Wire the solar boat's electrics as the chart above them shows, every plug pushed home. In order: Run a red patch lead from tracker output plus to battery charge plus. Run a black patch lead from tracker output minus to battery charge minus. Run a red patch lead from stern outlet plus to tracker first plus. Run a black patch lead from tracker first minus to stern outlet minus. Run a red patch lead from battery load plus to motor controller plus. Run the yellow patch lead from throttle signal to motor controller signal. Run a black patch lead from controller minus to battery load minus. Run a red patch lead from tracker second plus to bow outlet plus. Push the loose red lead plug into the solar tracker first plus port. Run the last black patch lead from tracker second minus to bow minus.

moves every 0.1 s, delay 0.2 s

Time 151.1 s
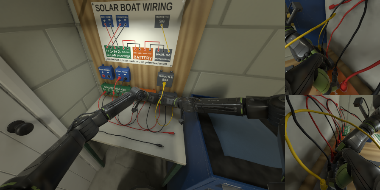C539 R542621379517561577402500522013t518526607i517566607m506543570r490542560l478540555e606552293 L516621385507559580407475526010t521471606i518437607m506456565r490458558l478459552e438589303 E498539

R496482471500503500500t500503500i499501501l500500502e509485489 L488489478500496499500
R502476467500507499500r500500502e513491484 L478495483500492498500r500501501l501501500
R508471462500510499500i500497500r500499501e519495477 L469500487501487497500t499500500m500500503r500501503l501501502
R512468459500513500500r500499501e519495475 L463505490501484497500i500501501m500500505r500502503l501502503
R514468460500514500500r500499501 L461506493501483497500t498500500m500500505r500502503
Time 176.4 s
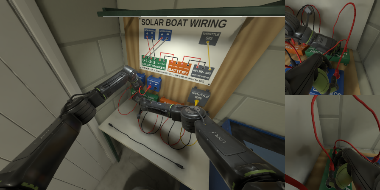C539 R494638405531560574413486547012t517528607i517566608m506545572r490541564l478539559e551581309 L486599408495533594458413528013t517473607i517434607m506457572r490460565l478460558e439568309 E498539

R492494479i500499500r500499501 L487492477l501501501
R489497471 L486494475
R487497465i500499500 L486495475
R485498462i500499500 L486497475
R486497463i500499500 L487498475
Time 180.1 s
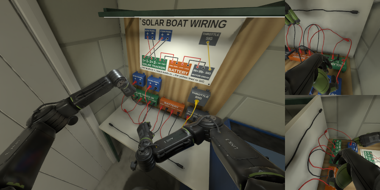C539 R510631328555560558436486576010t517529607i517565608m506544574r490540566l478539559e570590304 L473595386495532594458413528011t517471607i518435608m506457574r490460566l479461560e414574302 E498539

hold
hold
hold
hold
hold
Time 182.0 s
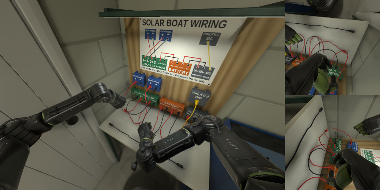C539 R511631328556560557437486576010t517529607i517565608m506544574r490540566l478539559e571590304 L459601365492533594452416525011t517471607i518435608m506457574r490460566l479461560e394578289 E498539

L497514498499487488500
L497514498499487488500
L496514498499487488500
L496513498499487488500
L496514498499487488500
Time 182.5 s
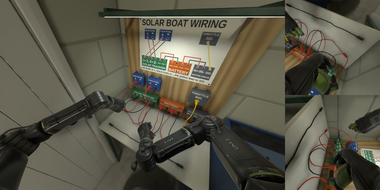C539 R511631328556560557437486576010t517529607i517565608m506544574r490540566l478539559e571590304 L456609363478539590431429513011t517471607i518435608m506457574r490460566l479461560e392585284 E498539

L496514498499487488500
L496513498499487488500
L497513498500487488500
L497514498500487489500
L496514498499488489500
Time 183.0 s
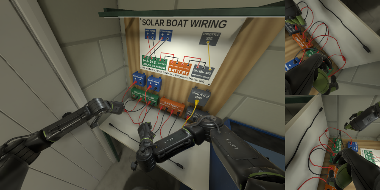C539 R511631328556560557437486576010t517529607i517565608m506544574r490540566l478539559e571590304 L453618362466548581415448495011t517471607i518435608m506457574r490460566l479461560e392592279 E498539

L496513498499488488500
L496513498499487488500
L497511499499489490500
L498508499500492493500
L499504499500496497500
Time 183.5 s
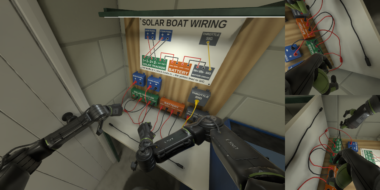C539 R511631328556560557437486576010t517529607i517565608m506544574r490540566l478539559e571590304 L450626362460558571409468474011t517471607i518435608m506457574r490460566l479461560e393600274 E498539

L500500499500499499500
hold
hold
L505506500501499498500
L509515503503497495500
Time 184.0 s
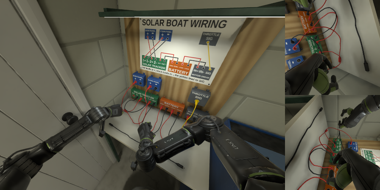C539 R511631328556560557437486576010t517529607i517565608m506544574r490540566l478539559e571590304 L449629361459561568409474467011t517471607i518435608m506457574r490460566l479461560e394602272 E498539

L513523505504496493500
L515527506504496492500
L515529507504496491500
L514528508504496491500
L513524512504496493500
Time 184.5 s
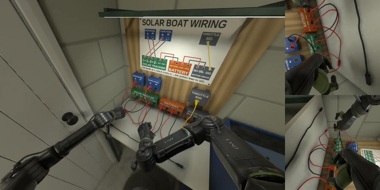C539 R511631328556560557437486576010t517529607i517565608m506544574r490540566l478539559e571590304 L454639364461562568409485462011t517471607i518435608m506457574r490460566l479461560e399609270 E498539

L512519517503497494500
L509514522502498496500
L507509527
L506507530501500499500
L504504531
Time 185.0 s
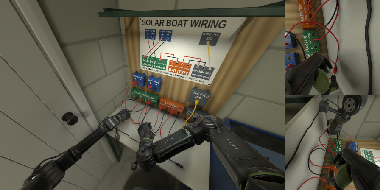C539 R511631328556560557437486576010t517529607i517565608m506544574r490540566l478539559e571590304 L460652373465563569411499455011t517471607i518435608m506457574r490460566l479461560e410616270 E498539

L503502525
L502500517
L501500507
hold
L501498499
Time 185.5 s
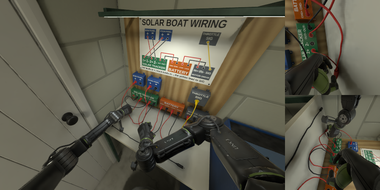C539 R510631328556560557437486576010t517529607i517565608m506544574r490540566l478539559e570590304 L462655387465563569411500455011t517471607i518435608m506457574r490460566l479461560e419613280 E498539

hold
hold
L500499499
L500501501500498500500
L499504504500494501500
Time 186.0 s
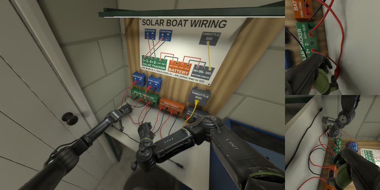C539 R510631328556560557437486576010t517529607i517565608m506544574r490540566l478539559e570590304 L462655388465563569411500455011t517471607i518435608m506457574r490460566l479461560e419612281 E498539

L499507504500494501500
L499508503500497500500
L499508501
L500506500
L500504499
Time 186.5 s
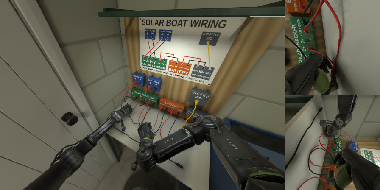C539 R510631328556560557437486576010t517529607i517565608m506544574r490540566l478539559e570590304 L461658390460563567414500449011t517471607i518435608m506457574r490460566l479461560e424614281 E498539

Li500501500
hold
Lt500495500i500505500
hold
Li501505500
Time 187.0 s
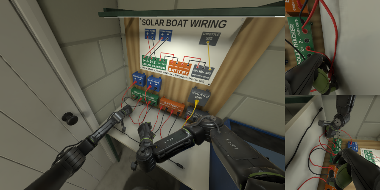C539 R510631328556560557437486576010t517529607i517565608m506544574r490540566l478539559e570590304 L462660390460563567414500449011t517471607i517435608m506457574r490460566l479461560e425614282 E498539

Lt501498500i501505500
Li501505500
Lt500498500i500505500
Lt500497500i500505500
Lt500496500i500501500
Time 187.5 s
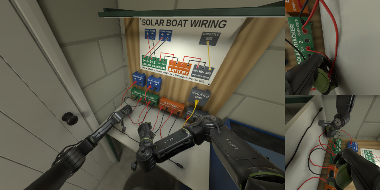C539 R510631328556560557437486576010t517529607i517565608m506544574r490540566l478539559e570590304 L462660390460563567414500449003t517467607i519442608m506457574r490460566l479461560e425614282 E498539

Lt500500499i500501499
Lt501496497i501505497m500500499r500500499l500500499
Lt501493496i501509496m500500497r500500497l500500497
Lt501491495i502510495m500500497
Lt501491495m500500497r500500497
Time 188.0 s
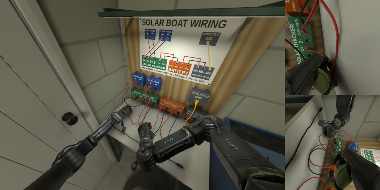C539 R510631328556560557437486576010t517529607i517565608m506544574r490540566l478539559e570590304 L462660390460563567414500449000t517465606i519444608m507457573r490460566l479461559e425614282 E498539

Lt501494497i501505498m500500497r500500497l501499497
Lm500500497
Li501505498m500500497r500500497
Lt501494497m500500497r500500497l500500498
Lm500500497l500500498
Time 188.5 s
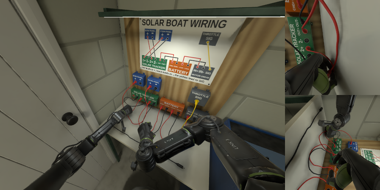C539 R510631328556560557437486576010t517529607i517565608m506544574r490540566l478539559e570590304 L462660390460563567414500449000t517463606i519447607m507457567r490460561l479460555e425614282 E498539

Lt501493497i501505498r500499497l500500498
Lt501493497i501506497m500499498l500499498
L500497499t501491496i501507496
L499494498i501508496r499499499l500499499
L499490497l500499499
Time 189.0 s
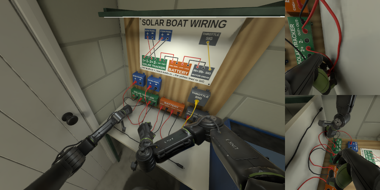C539 R510631328556560557437486576010t517529607i517565608m506544574r490540566l478539559e570590304 L462660391460563567414500449000t518462606i520448607m507456563r490459557l479460552e425614282 E498539

L498487494500501500500r500498499
L499487488500503500500t501494497i501506497
L499488481500506500500t501496498i501504498
L501491479500508500500l500500501
L501495483500507500500t501495498
